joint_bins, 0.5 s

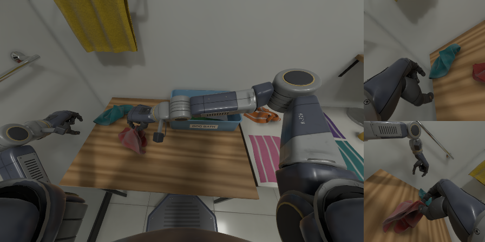R joints 12 94 -102 99 65 -18 30, 396 193 199, 9 40 -91, 20 89 41, 0, tips 16 38 124, 16 55 125, 7 45 62, -10 43 56, -22 42 51. L joints 90 36 -46 104 50 -77 -19, 439 485 153, 26 3 -96, -96 -11 -26, 31, tips 15 -15 124, 15 -79 125, 6 -43 74, -10 -41 65, -22 -39 59. Torso joints 501. Base. Head 0 52. Camera 108 2 616, 61 0 -79, 0 -100 0

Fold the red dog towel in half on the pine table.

151 104 121 156 89 107 144 0 128 128 128 128 128 128 128 128 128 128 128 128 128 128 128 129 128 127 128 128 129 127 84 128 128 128 128 128 128 128 128 128 128 128 128 128 128 128 129 128 128 128 128 128
